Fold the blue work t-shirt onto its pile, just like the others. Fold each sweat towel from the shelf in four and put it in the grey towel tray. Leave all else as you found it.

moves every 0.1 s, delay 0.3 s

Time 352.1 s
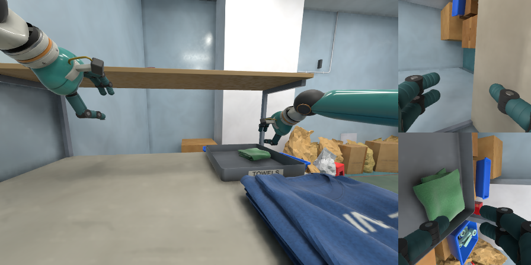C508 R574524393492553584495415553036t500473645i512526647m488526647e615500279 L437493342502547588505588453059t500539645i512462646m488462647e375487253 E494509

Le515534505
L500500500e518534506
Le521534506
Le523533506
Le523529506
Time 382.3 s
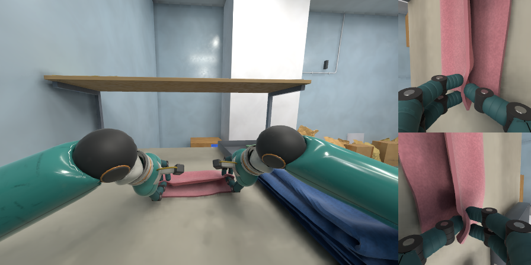C509 R521551349481561577496421561001t500491644i512509645m488511644e593537265 L474552340509561579504579438000t500508643i512490646m488491645e410537253 E494509

Rt500494500i500506500m500506501 Lt500508501i500494500m500493500
Rt500486501i500513501m500512502 Lt500515502i500487501m500487501
Rt500485501i500514501m500512502 Lt500517502i500486501m500486501
Ri500510501 Lt500510501i500491501m500491501
Rt500496500i500504500m500503500
Ri500501500m500501500
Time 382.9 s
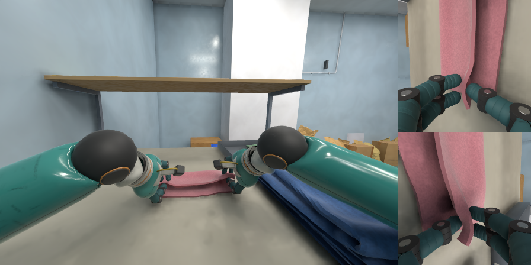C509 R522551349481561577496421561017t500483645i512517646m488518646e593537265 L474552339509561579504579438017t500517645i512483646m488483646e410538253 E494509

Rt500499501
R500500500
R500499501 L500499501
R500498502 L500498502t500501501
R500497503 L500497503
R500497503 L500496503
R500496503 L500496503
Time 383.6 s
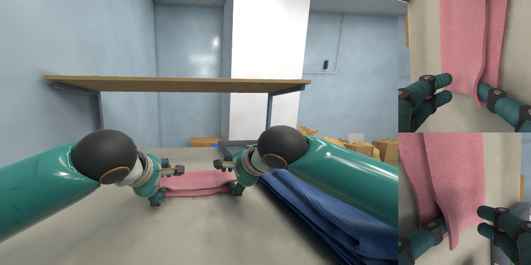C509 R522550349481561577496421562030t500476646i512523646m488523646e593537266 L474551340509561579504579438029t500524645i512477647m488477646e410537254 E494509

R500496503 L500497502
R500496503 L500497502e498496504
L500498502
R500499500 L499499501t500500499
R500500497 L500499497
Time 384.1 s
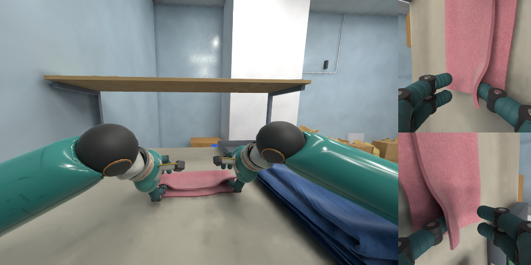C509 R521549351481561577496421562030t500476646i512523646m488523646e593536267 L474549341509561579504579438030t500524646i512477647m488477646e410536255 E494509

R500499494 L500499494
R501499491 L501500491
R501499488 L501499488
R500497486 L501497486
R500496485 L501496485
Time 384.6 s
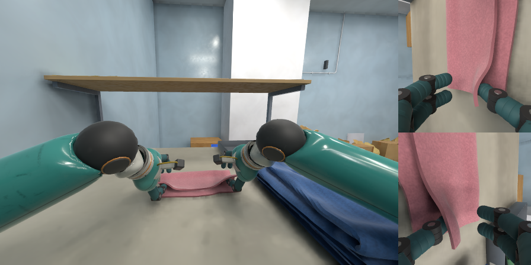C509 R522548349481561577496421562030t500476646i512523646m488523646e593537266 L474549340509561579504579438030t500524645i512477647m488477646e409536255 E494509

R501493485 L501494485
R501490485e505498499 L501491485
R501487487 L501487487
R500486490 L501485489
R500484493 L501484493
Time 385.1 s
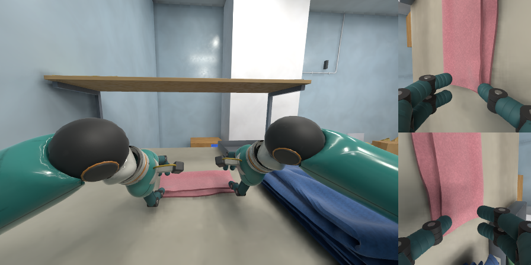C509 R522545341481561577496421561030t500476646i512523646m488523646e595537264 L475546332509561579504579438030t500524645i512477647m488477646e408538252 E494509

R500484496 L500485496
R500491499 L500491498
hold
R500500500
hold
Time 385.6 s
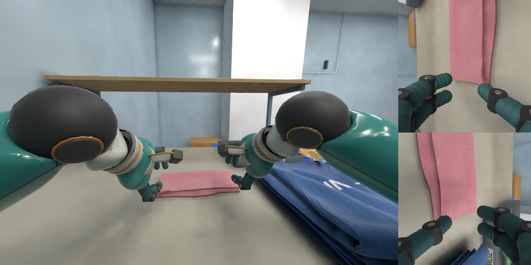C509 R522537337481561577496421561030t500476646i512523646m488523646e595536266 L475538328509561579504579438030t500524645i512477647m488477646e409537254 E494509

R500499500499499500500t500496500i500504500m500504500 L500499500t500505500i500495500m500495500
R499499500498498498500t500487500i500513500m500513500 L499497501t500513500i500487500m500486500
R498497501498497496500t500481500i500519500m500519500 L497495502501500500500t500519500i500481500m500481500e497496504
R496496502497496494500 L495493503e495495504
R496495503496494493500 L494491503501499501500m500491500e497495504
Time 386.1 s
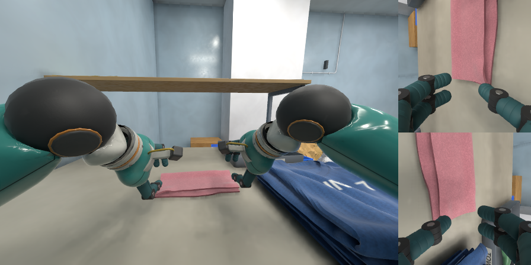C509 R522537337481562576494422563039t500471646i512527647m488527646e595535267 L475538328509561579504579438040t500529645i512472647m488472646e409537254 E494509

R495494503495493492500i500504500 L493489504t500503500
R495494503495492490500 L492488504502499501500
R493494504494490489500 L491486505
R493494505493490488500 L491485505502499500500
R493494505493490487500 L490485505
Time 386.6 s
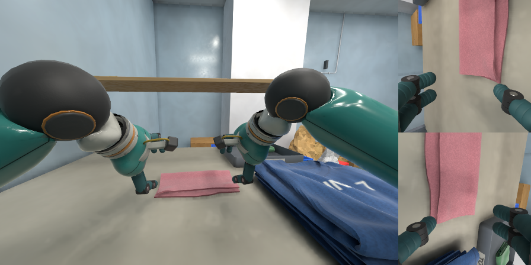C509 R520535338482570569476429566069t500456646i512542647m488542646e593529275 L472533330507559580504580440070t500544645i512458647m488457646e407534256 E494509

R492495505493490487500 L490485505501499501500
R491496505493490488500 L490484506502499501500
R492497505493490488500 L490485505502500501500
R492498505493489488500 L489485505502500501500
R491498505493489488500 L489485505502499501500
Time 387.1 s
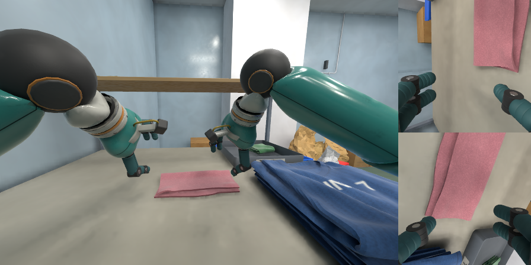C509 R516532341488582556448446566069t500456646i512543647m488542646e587519287 L466524332506557582504582443070t500544645i512457647m488457646e405530259 E494509

R491499505493488490500e490477516 L490485505502499501500
R491499506493487492500e496474515 L490485505503499500500
R493500507493486494500e496480511 L489486505503499500500e491491502
R492501507492486496500e494487507 L489486504503499501500
R492502507492485497500 L489485505503499501500
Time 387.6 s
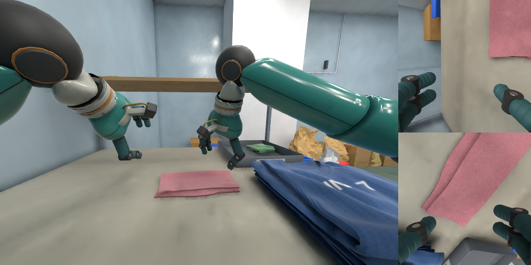C509 R511532343495590544425468558069t500456646i512543647m488542646e581508296 L461516335504554584504584446070t500544645i512457647m488457646e402527261 E494509

R491503507492485496500 L488485505503499501500
R491504507492485496500 L488487505503499501500
R490504507492485496500 L488486505503499501500
R491506507493485496500 L489486505503499501500
R491506508493485497500 L489486504503499500500
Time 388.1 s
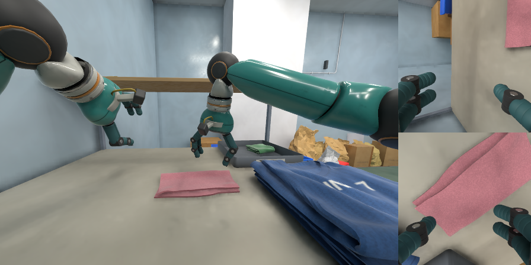C509 R506534347493596526408484536069t500456646i512543647m488542646e575502300 L453508338501548587503587452070t500544645i512457647m488457646e397522261 E494509

R491507508492485497500 L488486504503499500500
R490508508492485496500 L488486505503499501500
R491509508493486496500 L488487505502499501500
R492508507494487497500 L490488504502499501500
R493507506495488497500 L491490503502499501500
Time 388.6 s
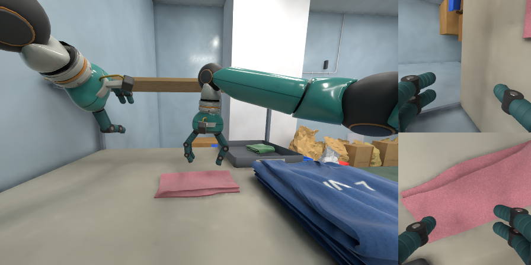C509 R501538351495599510401494510069t500456646i512543647m488542646e565497303 L447500341499544590503590456070t500544645i512457647m488457646e394519261 E494509

R493506506496490497500 L492492503502499500500
R494506505496493498500 L494493502502499500500
R496504503497494499500 L495495501
R498502501 L497497501
hold
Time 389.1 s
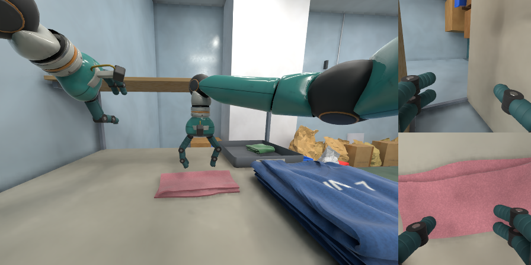C509 R498541353499600501400499492069t500456646i512543647m488542646e555493304 L443495342497541591503591459070t500544645i512457647m488457646e392516261 E494509

hold
hold
hold
R500508501
R500515500
R500520500
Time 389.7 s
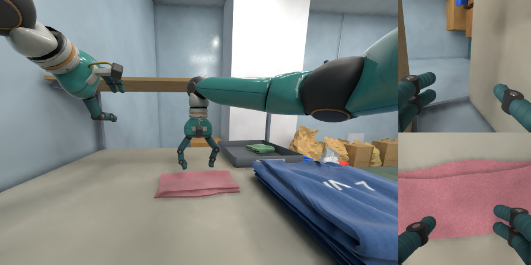C509 R497542354500600500401500490069t500456646i512543647m488542646e553493304 L442495343497541591503591459070t500544645i512457647m488457646e391516261 E494509

R501520500500499501500
R500519500
R500516499
R500510499
R500504500
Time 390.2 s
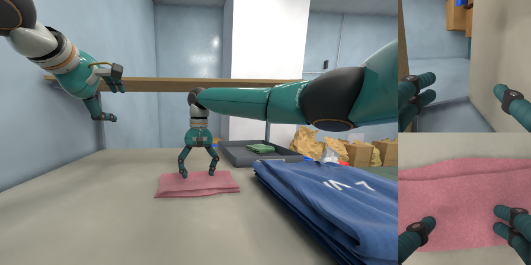C509 R498551354499600500401499489069t500456646i512543647m488542646e553497302 L442495343497541591503591459070t500544645i512457647m488457646e391516261 E494509

hold
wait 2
R500502500
hold
R500503500
R500503500
